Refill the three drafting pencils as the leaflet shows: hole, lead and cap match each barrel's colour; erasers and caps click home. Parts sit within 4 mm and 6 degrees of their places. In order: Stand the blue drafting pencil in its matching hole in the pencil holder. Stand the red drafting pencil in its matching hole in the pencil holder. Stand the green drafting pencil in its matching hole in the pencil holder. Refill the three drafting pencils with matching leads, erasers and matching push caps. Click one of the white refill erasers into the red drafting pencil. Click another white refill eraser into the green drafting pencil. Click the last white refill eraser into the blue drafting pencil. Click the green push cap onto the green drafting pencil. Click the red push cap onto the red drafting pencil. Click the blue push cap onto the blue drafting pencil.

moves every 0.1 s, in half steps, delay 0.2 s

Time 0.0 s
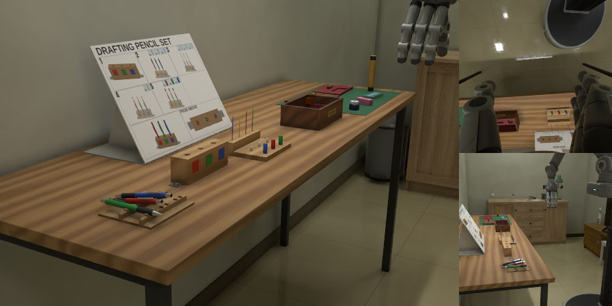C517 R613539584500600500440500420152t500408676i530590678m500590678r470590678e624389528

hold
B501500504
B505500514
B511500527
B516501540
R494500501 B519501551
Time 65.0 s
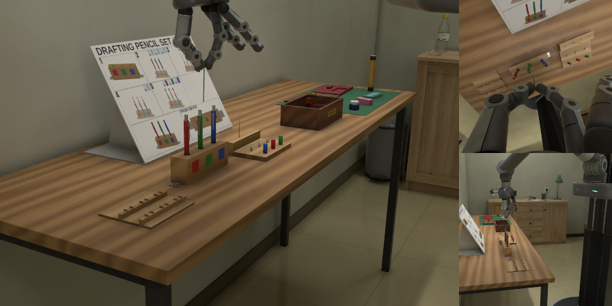C517 R483541556507600506580491559001t500487676i530621660m500511678r470624657e496420470

R500500500
hold
hold
hold
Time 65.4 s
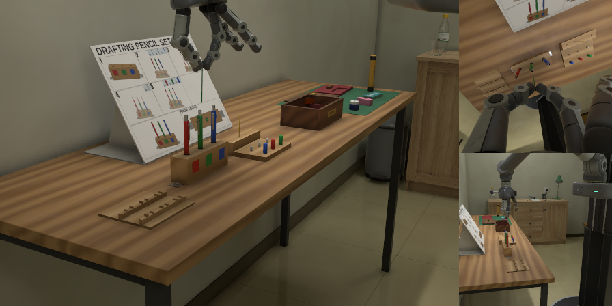C517 R483541556507600505580492559001t500487676i530621660m500511678r470624657e496420470

hold
R500502500
R498506500
R496510501
R494512501
R496510501
R498508500
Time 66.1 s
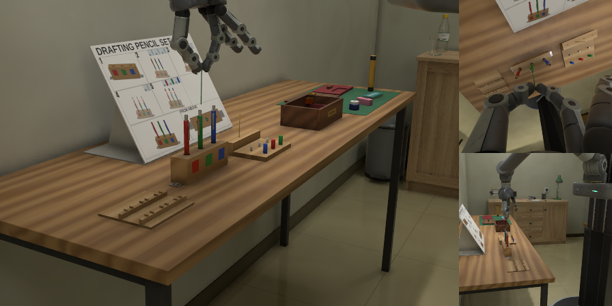C517 R482543556507600505580491559001t500487676i530621660m500511678r470624657e496422471

R500510500
R500514500
R500514500
R500514500
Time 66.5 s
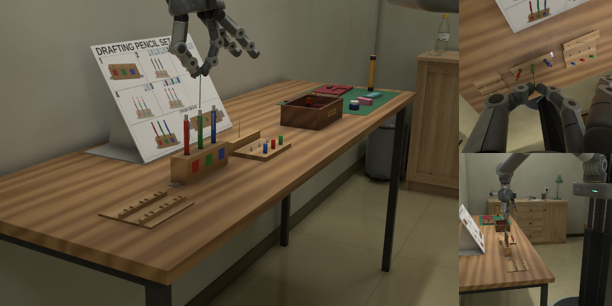C517 R482545556507600505580492559001t500487676i530621660m500511678r470624657e495423472

R500522500
R500532500502502498500
R500542500503502497500
R500548498
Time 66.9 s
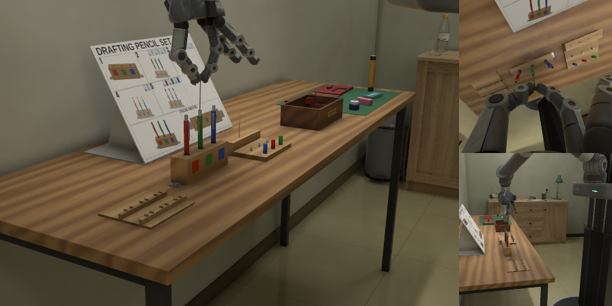C517 R482551556508600505580491559001t500487676i530621660m500511678r470624657e494427472

R498544498504500499500e487536497
R498536500e488534492
R500524498e493520497
R500512498e498508500
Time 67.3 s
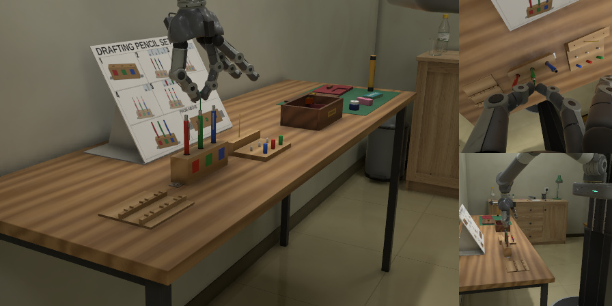C517 R482560556509599507580488558001t500487676i530621660m500511678r470624657e491434472

Re498506500
R500502500
hold
hold
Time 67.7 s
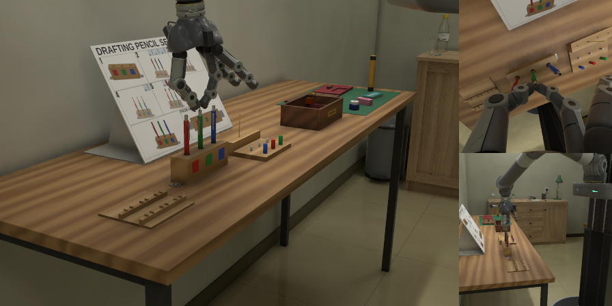C517 R482562556509599508580488558001t500487676i530621660m500511678r470624657e490436472

hold
Rt500495500m500506500
R500498500
R500492502
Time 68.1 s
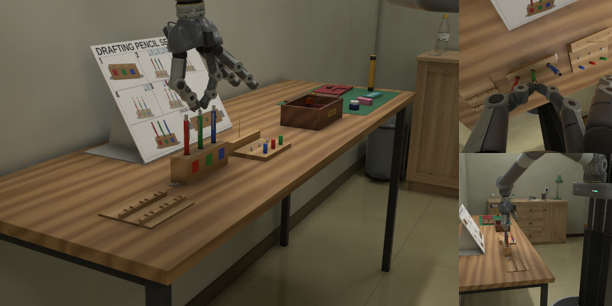C517 R482563556509599508580488558003t500486676i530621660m500512678r470624657e490436472

R505484505
R514480517
R528482537
R546490562497500503500
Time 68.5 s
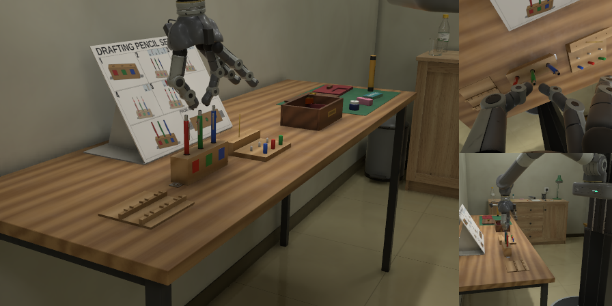C517 R482560557509599508580488558011t500482676i530621660m500517678r470624657e491434473

R560500581
R569518592495500505500
R571536593495500505500
R572558595497500505500
